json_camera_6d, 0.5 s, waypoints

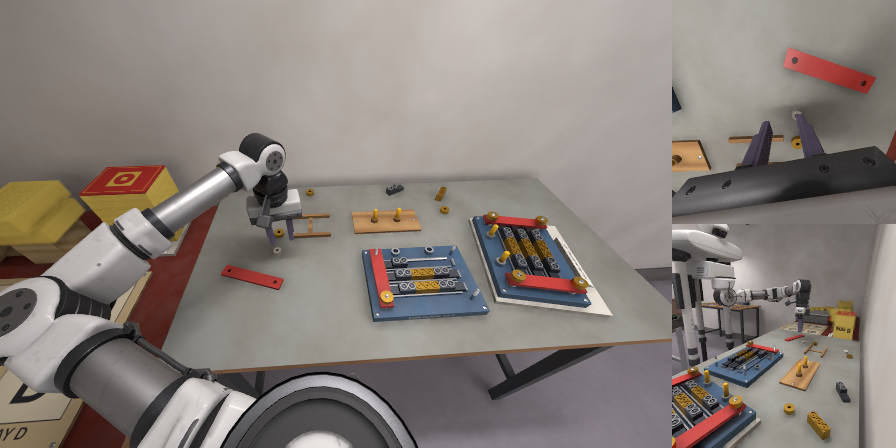R -134 30 626, 0 71 71, -97 18 -17, 34. Base. Camera 553, 0 -70 -71
{"arm": {"position": [-0.134, 0.030, 0.626], "rotation": [0.244, 0.687, -0.685, -0.970, 0.175, -0.170], "gripper": 0.034}, "base": [0.000, 0.000, 0.000]}

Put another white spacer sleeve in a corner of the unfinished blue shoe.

{"arm": {"position": [-0.160, 0.043, 0.662], "rotation": [0.334, 0.674, -0.659, -0.943, 0.240, -0.231], "gripper": 0.034}, "base": [0.000, 0.000, 0.000]}
